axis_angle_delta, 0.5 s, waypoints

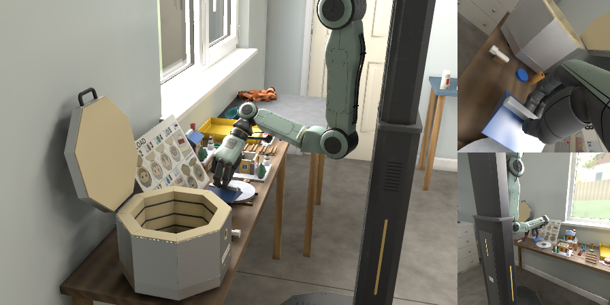R 421 38 99, 19 7 -98, 21 97 11, 9, tips 19 41 148, 31 69 150, 8 70 150, -13 50 69. Base. Camera -12 1526 846, 25 -89 -38, -96 -27 1

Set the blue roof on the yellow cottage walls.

position: -0.1 -8.2 1.8; rotation: -0.02 0.02 -1.00 20.8; gripper: 0.0; thumb: 0.1 1.2 -0.4; index: -0.1 -0.6 -0.2; middle: 0.0 -0.4 -0.2; ring: -0.1 0.1 -0.2
base: 0.0 0.0 0.0
